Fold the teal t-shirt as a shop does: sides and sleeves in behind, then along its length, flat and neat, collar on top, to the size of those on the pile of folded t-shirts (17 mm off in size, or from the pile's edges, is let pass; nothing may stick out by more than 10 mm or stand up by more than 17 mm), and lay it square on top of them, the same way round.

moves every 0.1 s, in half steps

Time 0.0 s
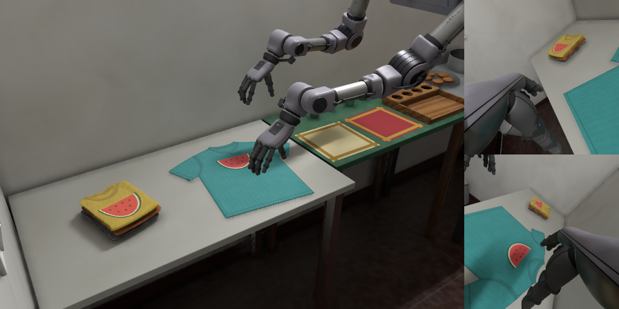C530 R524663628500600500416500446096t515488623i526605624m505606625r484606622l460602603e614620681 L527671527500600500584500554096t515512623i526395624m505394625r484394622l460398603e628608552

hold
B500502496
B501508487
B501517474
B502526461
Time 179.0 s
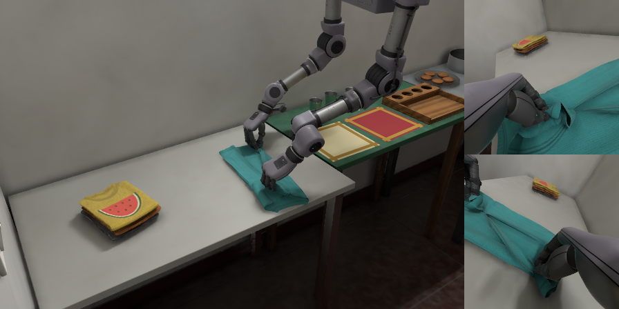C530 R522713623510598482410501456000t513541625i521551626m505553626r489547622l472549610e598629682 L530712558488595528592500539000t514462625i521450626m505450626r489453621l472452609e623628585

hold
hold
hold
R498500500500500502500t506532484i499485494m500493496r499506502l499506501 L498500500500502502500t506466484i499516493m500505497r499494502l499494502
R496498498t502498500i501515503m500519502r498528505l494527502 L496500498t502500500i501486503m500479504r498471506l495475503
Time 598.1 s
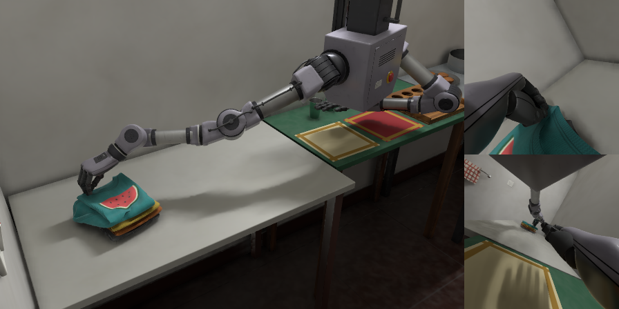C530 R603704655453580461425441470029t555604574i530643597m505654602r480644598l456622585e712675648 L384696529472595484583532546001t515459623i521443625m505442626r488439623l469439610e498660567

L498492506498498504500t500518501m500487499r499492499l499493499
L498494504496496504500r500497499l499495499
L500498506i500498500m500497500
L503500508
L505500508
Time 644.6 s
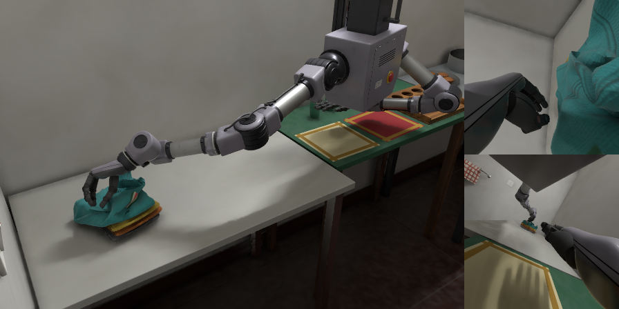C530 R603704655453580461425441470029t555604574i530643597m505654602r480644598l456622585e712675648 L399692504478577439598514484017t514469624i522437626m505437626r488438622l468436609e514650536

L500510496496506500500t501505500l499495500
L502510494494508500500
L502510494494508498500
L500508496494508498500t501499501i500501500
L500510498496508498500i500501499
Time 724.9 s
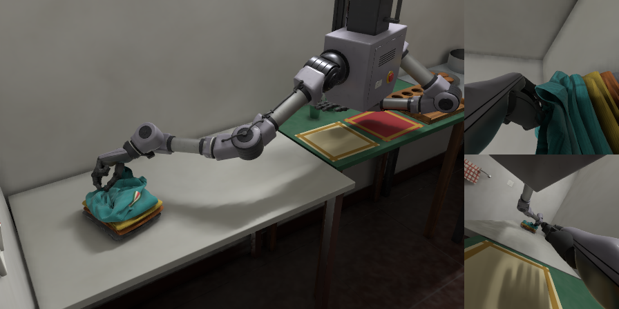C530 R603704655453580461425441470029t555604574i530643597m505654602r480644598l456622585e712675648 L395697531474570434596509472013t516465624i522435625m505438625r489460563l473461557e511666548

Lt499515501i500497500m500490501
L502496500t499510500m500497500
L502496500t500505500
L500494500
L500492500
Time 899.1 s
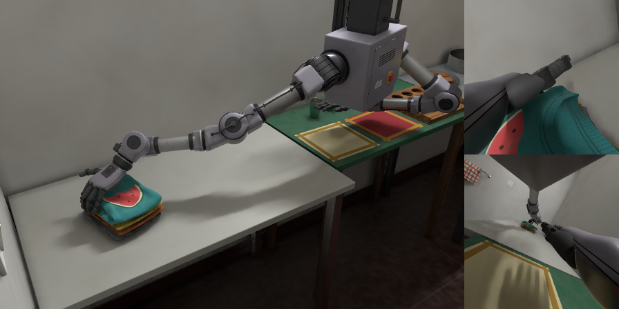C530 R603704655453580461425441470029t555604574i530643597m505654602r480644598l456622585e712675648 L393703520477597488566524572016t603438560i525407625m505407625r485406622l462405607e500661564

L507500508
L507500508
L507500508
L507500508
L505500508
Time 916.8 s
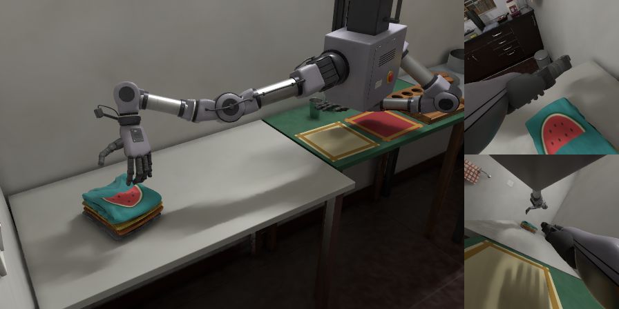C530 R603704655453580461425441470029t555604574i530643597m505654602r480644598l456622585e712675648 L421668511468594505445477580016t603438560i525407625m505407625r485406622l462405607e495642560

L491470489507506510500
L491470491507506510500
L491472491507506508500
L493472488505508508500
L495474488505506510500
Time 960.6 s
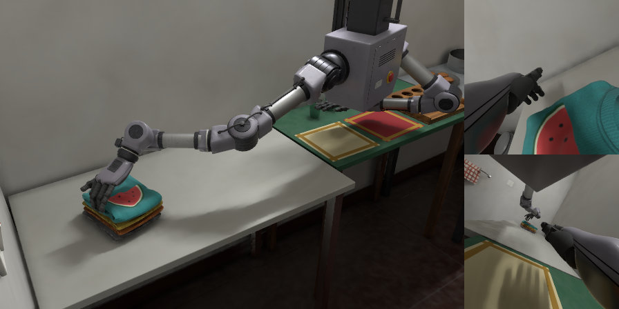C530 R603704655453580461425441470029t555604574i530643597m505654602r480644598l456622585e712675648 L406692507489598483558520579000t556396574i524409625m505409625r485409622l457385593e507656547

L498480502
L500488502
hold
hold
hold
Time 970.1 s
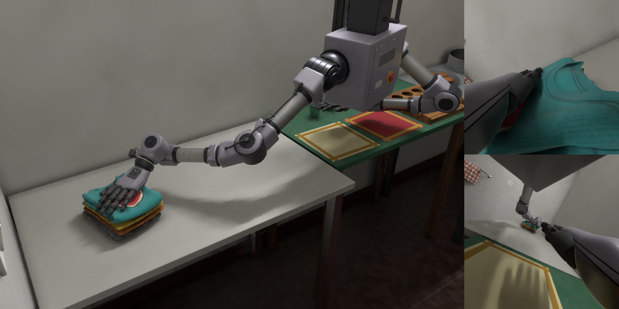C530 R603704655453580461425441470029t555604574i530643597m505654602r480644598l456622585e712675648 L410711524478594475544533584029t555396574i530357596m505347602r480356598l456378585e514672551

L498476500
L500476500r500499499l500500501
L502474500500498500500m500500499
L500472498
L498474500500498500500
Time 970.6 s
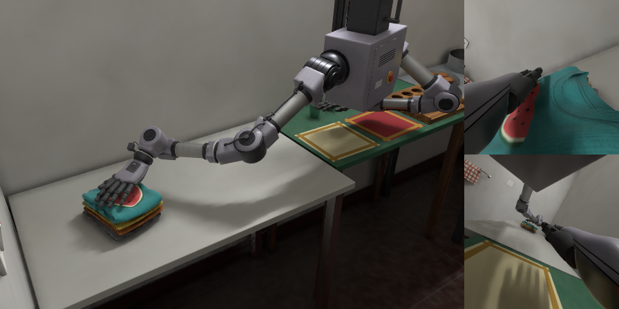C530 R603704655453580461425441470029t555604574i530643597m505654602r480644598l456622585e712675648 L410704524478594475543533584029t555396574i530357596m505347602r480355597l456378586e513669548

L498476500500496500500
L500478498l500500499
L500480498
L500482498498498500500
L500486500500498500500
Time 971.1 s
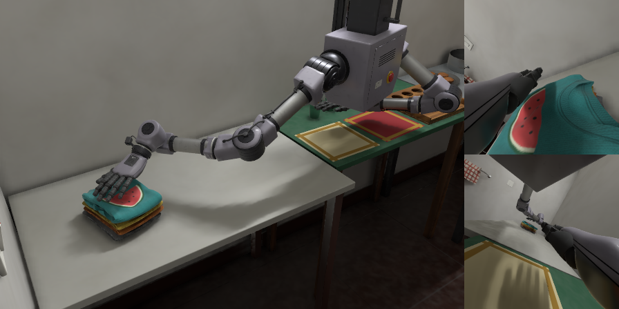C530 R603704655453580461425441470029t555604574i530643597m505654602r480644598l456622585e712675648 L409699524479594474541533585029t555396574i530357596m505347602r480355597l456378585e512666547

L498482498502496502500
L494476494504492504500
L491472491504490506500
L491470491507490508500
L491468491507490508500
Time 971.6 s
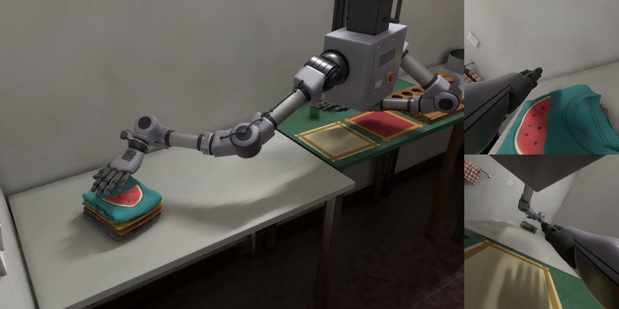C530 R603704655453580461425441470029t555604574i530643597m505654602r480644598l456622585e712675648 L408693522477594476534531589029t555396574i530357596m505347602r480355597l456378585e510664549

L493466488507488508500
L493466488507488508500
L493464488509486507500
L495462486511486507500
L495462486511486507500
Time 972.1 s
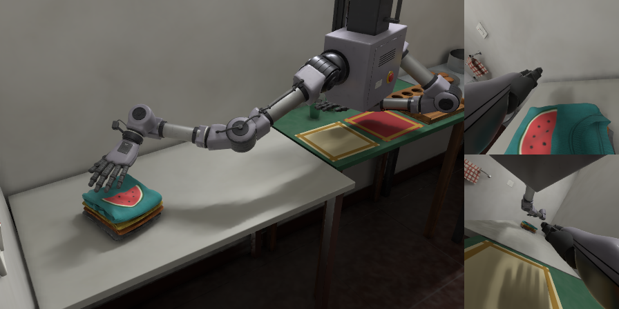C530 R603704655453580461425441470029t555604574i530643597m505654602r480644598l456622585e712675648 L406683519473594480521526594029t555396574i530357596m505347602r480355597l456378585e506660551

L497462484509486507500
L499462484511484507500
L501462484513484509500
L501462484513484509500
L503464484512484507500
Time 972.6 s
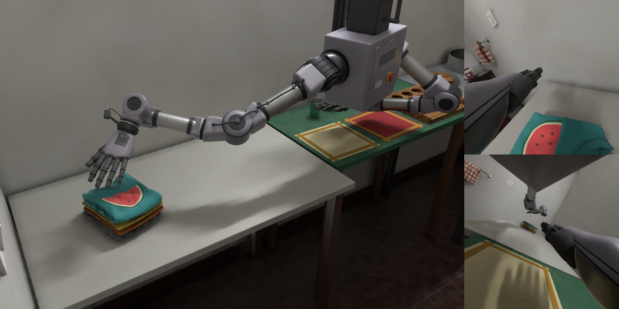C530 R603704655453580461425441470029t555604574i530643597m505654602r480644598l456622585e712675648 L405673515468594486506517598029t555396574i530357596m505347602r480355597l456378585e502655554

L505466484512486507500
L507466484512486507500
L507466484514484507500
L507470486516484505500
L509472485516484505500
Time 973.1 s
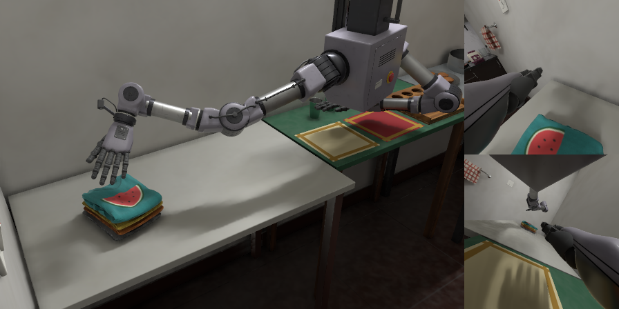C530 R603704655453580461425441470029t555604574i530643597m505654602r480644598l456622585e712675648 L407665512464593494492504600029t555396574i530357596m505347602r480355597l456378585e499649556

L511472485514486505500
L513474483514486505500
L513476485516486505500
L513478487516486505500
L513480487516486505500
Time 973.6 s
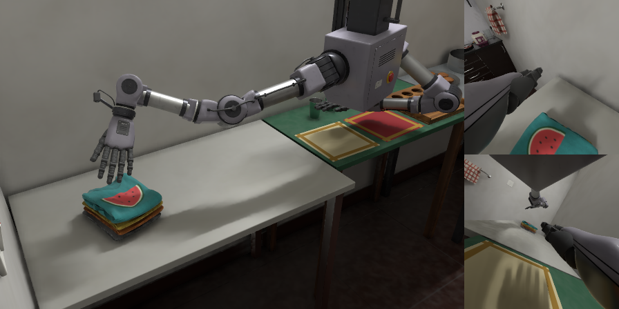C530 R603704655453580461425441470029t555604574i530643597m505654602r480644598l456622585e712675648 L410658508460592502480489597029t555396574i530357596m505347602r480355597l456378585e497642557

L513482487516488505500
L513482489516488503500
L513484491514490503500
L512488493514490503500
L514490493514490501500
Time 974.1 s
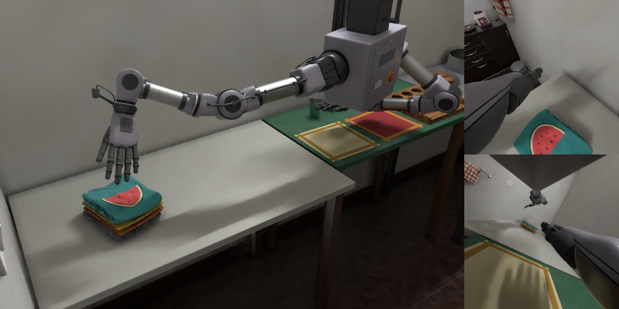C530 R603704655453580461425441470029t555604574i530643597m505654602r480644598l456622585e712675648 L413654506456589510470474592029t555396574i530357596m505347602r480355597l456378585e496636557

L514490495516490501500
L512490495514492501500
L512492495512494501500
L512494495512494501500
L510494495510494501500
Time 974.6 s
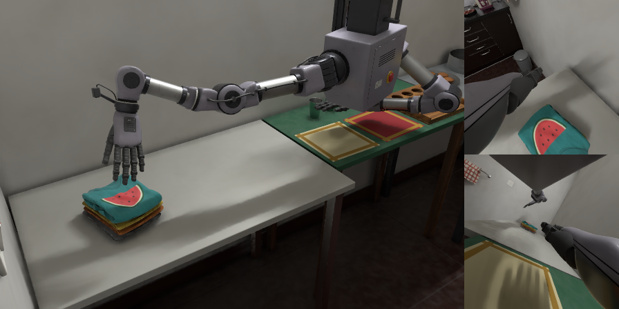C530 R603704655453580461425441470029t555604574i530643597m505654602r480644598l456622585e712675648 L416652505454587518464463586029t555396574i530357596m505347602r480355597l456378585e495631557

L508494497510494501500
hold
hold
hold
hold
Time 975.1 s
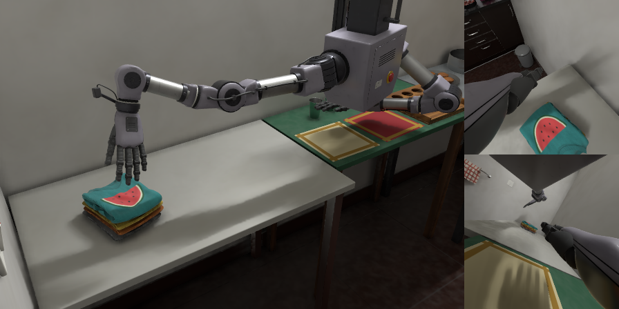C530 R603704655453580461425441470029t555604574i530643597m505654602r480644598l456622585e712675648 L417651505453585521462459583029t555396574i530357596m505347602r480355597l456378585e495629557

hold
hold
hold
hold
hold
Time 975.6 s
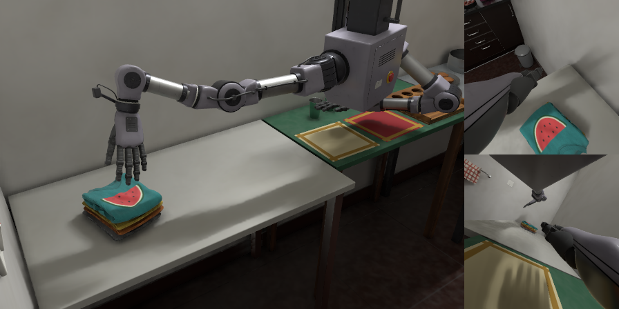C530 R603704655453580461425441470029t555604574i530643597m505654602r480644598l456622585e712675648 L417651505453586521462459583029t555396574i530357596m505347602r480355597l456378585e495629557

hold
hold
hold
hold
hold
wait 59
done
